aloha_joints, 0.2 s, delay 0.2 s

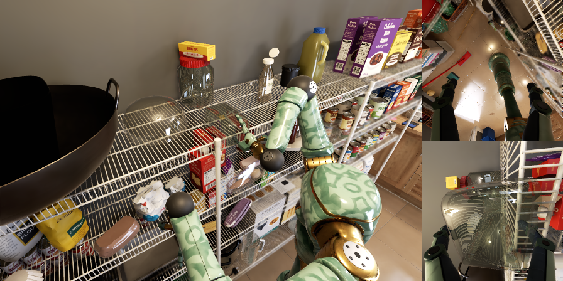R joints 160 18 -124 135 -106 116 130, 318 -148 1740, 70 -71 5, 3 -4 -100, 82, tips 0 -56 92, 0 37 97. L joints 102 46 -86 97 -80 101 -38, 399 169 1545, 0 0 -100, 0 -100 0, 83, tips 0 50 96, 0 -49 97. Torso joints 855. Camera 244 457 2122, 21 -79 -57, -97 -24 -2
[1.774, 0.803, -1.502, 1.688, -1.403, 1.767, -0.665, 1.00, 0.000, 0.050, 0.096, 0.000, -0.049, 0.097, 2.794, 0.309, -2.167, 2.362, -1.856, 2.027, 2.276, 0.98, 0.000, -0.056, 0.092, 0.000, 0.037, 0.097, 0.855]

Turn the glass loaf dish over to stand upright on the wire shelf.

[1.774, 0.803, -1.502, 1.687, -1.403, 1.767, -0.665, 1.00, 0.000, 0.050, 0.096, 0.000, -0.049, 0.097, 2.794, 0.309, -2.167, 2.362, -1.856, 2.027, 2.276, 0.89, 0.000, -0.056, 0.092, 0.000, 0.029, 0.097, 0.855]
